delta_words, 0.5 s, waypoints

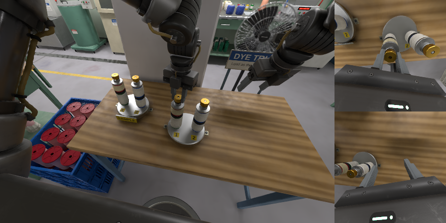R 307 287 368, -3 94 34, 100 0 7, 74. L 44 341 371, 0 100 0, 86 0 -51, 30. Base. Head 11 49. Camera 559, 0 75 66, 100 0 0

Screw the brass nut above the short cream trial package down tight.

R left 1 up 1 L left 2 near 1 cw 64 tipleft 1 close 30 B500500500
